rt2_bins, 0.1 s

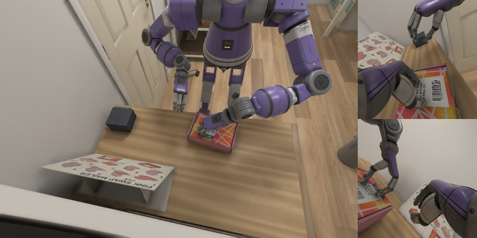R 371 -173 151, 65 -6 -76, 75 25 62, 20, tips 15 29 124, 21 64 125, 4 64 125, -13 64 121. L 415 -28 80, -9 -7 -99, -31 95 -4, 40, tips 15 -20 125, 21 -74 126, 4 -75 125, -13 -75 122. Base. Camera 830 -5 828, -50 -20 -84, -23 97 -10

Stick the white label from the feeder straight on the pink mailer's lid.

0 128 128 128 128 128 128 201 128 128 128 128 128 128 128 128 128 128 128 128 123 129 135 128 128 128 166 128 128 128 128 128 128 128 128 128 128 128 128 128 128 128
